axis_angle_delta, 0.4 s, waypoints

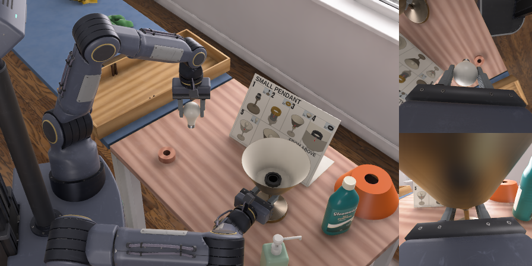R 632 43 103, 79 62 -3, 62 -79 -1, 44. L 426 254 266, 0 0 -100, -98 20 0, 52. Base. Camera 210 -896 1323, 15 70 -70, 98 -21 0

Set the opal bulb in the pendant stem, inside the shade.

right position: 0.0 0.0 0.0; rotation: -0.77 -0.64 0.01 0.5; gripper: 3.4
left position: 7.6 -7.7 4.4; rotation: 0.00 0.00 1.00 26.1; gripper: 5.1
base: 0.0 0.0 0.0
